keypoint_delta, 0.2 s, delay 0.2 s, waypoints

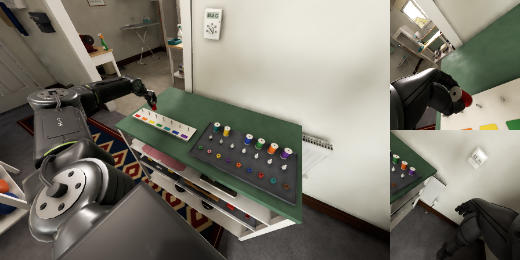R 535 277 -87, 0 100 0, 61 0 79, 81, tips 13 -10 103, 18 89 104, 3 90 105, -11 90 102, -24 88 86. L -254 452 654, 1 100 -1, -22 0 -98, 23, tips 13 -21 104, 20 -57 106, 5 -55 105, -9 -35 47, -18 -35 43. Base. Head 38 46. Camera 561, 0 72 70, 100 0 0

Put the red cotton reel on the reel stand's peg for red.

R501500499 L411509542506501515492501488t502482495i499510498m500508497r500500500l500500500 B500500500 E499500
